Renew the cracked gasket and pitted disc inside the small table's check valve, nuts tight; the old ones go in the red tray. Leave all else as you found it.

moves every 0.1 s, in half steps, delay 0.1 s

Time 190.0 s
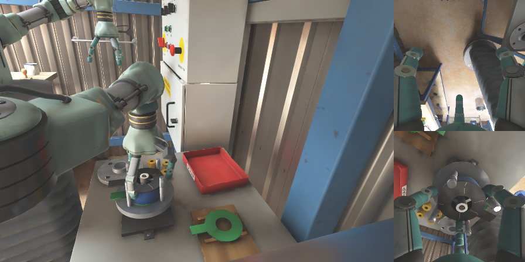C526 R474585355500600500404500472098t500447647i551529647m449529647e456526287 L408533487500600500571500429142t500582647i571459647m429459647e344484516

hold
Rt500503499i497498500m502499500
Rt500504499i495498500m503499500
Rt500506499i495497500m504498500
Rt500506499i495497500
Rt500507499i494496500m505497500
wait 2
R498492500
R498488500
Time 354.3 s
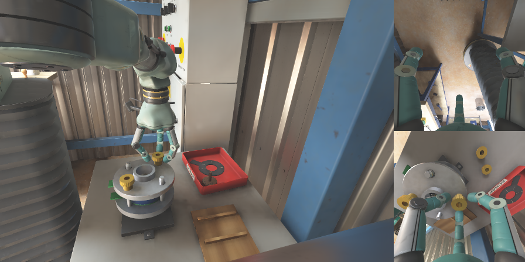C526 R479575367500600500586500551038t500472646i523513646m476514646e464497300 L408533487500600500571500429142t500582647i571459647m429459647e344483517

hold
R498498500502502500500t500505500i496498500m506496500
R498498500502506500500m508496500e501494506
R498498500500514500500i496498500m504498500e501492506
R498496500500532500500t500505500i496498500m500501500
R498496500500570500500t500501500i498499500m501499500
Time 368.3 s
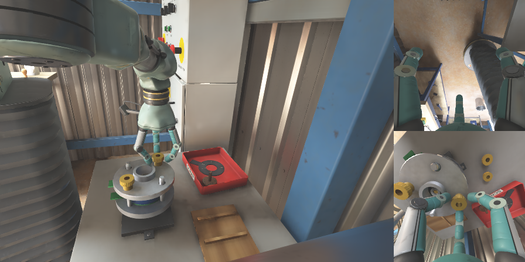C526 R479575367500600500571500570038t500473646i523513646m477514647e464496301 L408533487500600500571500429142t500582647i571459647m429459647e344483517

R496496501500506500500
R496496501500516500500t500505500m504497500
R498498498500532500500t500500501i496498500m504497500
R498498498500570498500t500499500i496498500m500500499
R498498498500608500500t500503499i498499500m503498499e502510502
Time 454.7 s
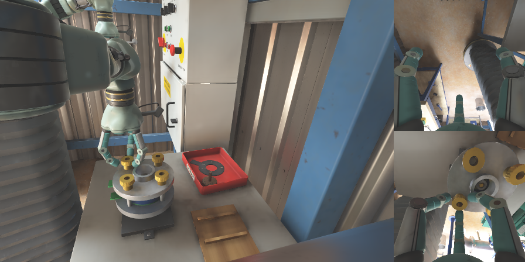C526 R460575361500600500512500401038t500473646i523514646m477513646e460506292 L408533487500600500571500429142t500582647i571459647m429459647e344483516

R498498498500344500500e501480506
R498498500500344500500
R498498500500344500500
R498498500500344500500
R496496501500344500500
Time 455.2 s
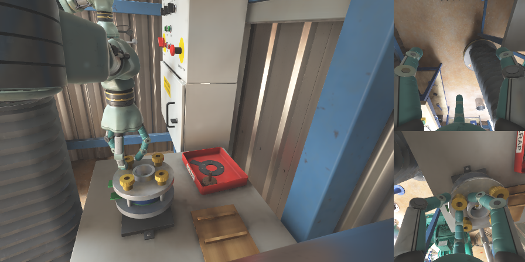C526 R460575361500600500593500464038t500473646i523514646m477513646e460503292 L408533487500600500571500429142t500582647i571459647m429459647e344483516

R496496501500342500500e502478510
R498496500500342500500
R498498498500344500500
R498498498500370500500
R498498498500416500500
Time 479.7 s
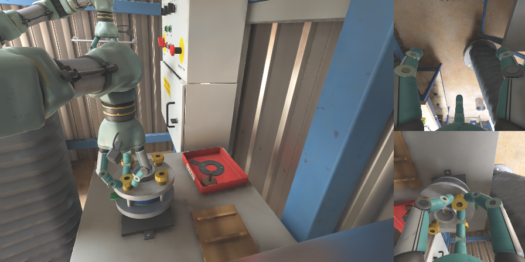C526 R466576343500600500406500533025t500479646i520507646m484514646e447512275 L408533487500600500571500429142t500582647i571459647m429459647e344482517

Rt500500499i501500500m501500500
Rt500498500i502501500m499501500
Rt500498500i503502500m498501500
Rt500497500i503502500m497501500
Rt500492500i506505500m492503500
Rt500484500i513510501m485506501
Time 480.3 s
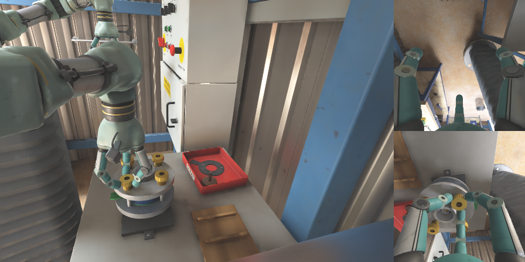C526 R465576342499600500406500534032t500476647i522508646m482515646e447512275 L408533487500600500571500429142t500582647i571459647m429459647e344482517

Rt500484500i513511500m483506500
Ri510509500
Rt500495500m493502500
hold
hold
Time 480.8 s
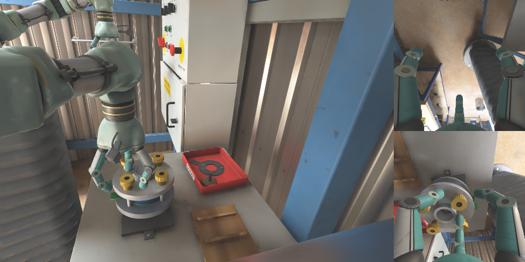C526 R466576342499600500406500534067t500458647i536520646m464521646e447512275 L408533487500600500571500429142t500582647i571459647m429459647e344482517

R498496500
Ri500501500
R498486500
R496470501
R496446501
R495422503
R493406516
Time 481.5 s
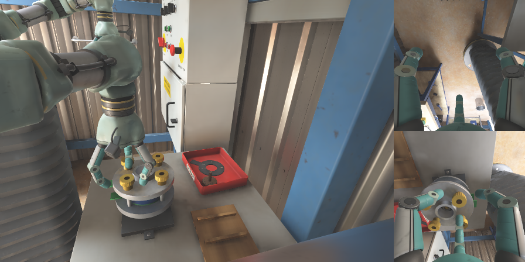C526 R465572343499600500406500534069t500457647i537521646m463521647e447511275 L408533487500600500571500429142t500582647i571459647m429459647e344482517

R485396534
R477396554500500500500e544458552
R472398569
R469406574
R470414570
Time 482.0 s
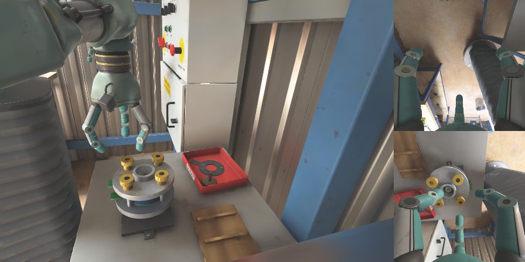C526 R463553350500600500406500534069t500457647i537522646m463521647e452505281 L408533487500600500571500429142t500582647i571459647m429459647e344483517

R474428559
R479444545
R484462530
hold
R495490507
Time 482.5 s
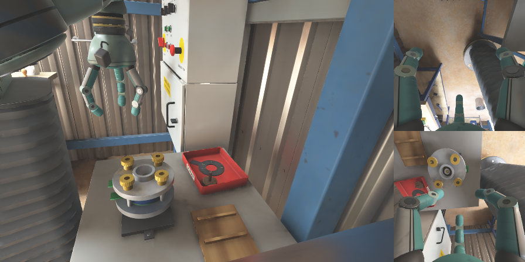C526 R459540361500600500406500534069t500457647i537522646m463521647e460496293 L408533487500600500571500429142t500582647i571459647m429459647e344483517

hold
hold
hold
hold
hold
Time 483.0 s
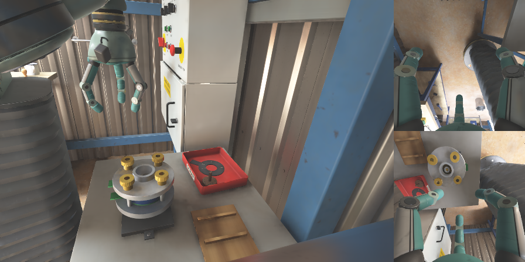C526 R458539362500600500406500534069t500457647i537522646m463521647e460496294 L408533487500600500571500429142t500582647i571459647m429459647e344483517

hold
hold
hold
hold
hold
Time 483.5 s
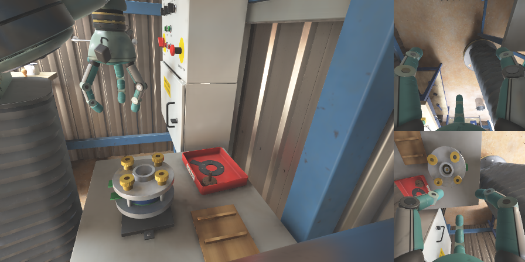C526 R458539362500600500406500534069t500457647i537522646m463521647e460496294 L408533487500600500571500429142t500582647i571459647m429459647e344483517

done
